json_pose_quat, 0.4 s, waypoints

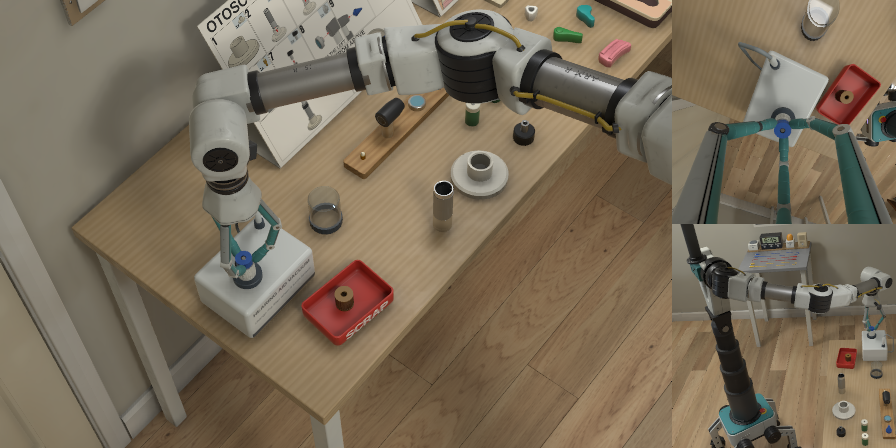R 662 -336 915, 1 0 -100, -75 67 0, 20, tips 0 -18 199, 13 7 199, -14 8 200. Base. Camera 362 588 2350, 9 -57 -82, -99 -8 -6
{"arm": {"position": [0.662, -0.336, 0.915], "rotation": [0.003, -0.409, 0.912, -0.001], "gripper": 0.020, "thumb": [0.000, -0.018, 0.199], "index": [0.013, 0.007, 0.199], "middle": [-0.014, 0.008, 0.200]}, "base": [0.000, 0.000, 0.000]}

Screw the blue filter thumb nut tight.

{"arm": {"position": [0.662, -0.335, 0.915], "rotation": [-0.001, -0.137, 0.991, 0.002], "gripper": 0.005, "thumb": [0.000, -0.002, 0.194], "index": [-0.007, -0.002, 0.191], "middle": [0.008, -0.006, 0.190]}}
